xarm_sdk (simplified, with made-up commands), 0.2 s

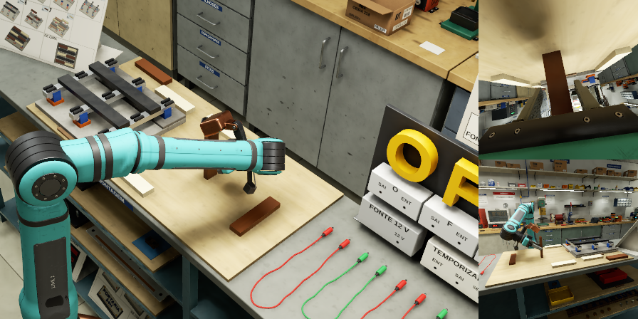R 601 67 951, -7 83 -55, -100 -8 0, 60. Camera -250 -962 2119, 51 55 -66, 77 -64 5
arm.set_servo_cartesian([600.7, 66.6, 951.3, 179.9, 56.6, -85.4])
arm.set_gripper_position(463)

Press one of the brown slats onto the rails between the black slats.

arm.set_servo_cartesian([600.2, 66.2, 949.7, 179.7, 58.0, -85.6])
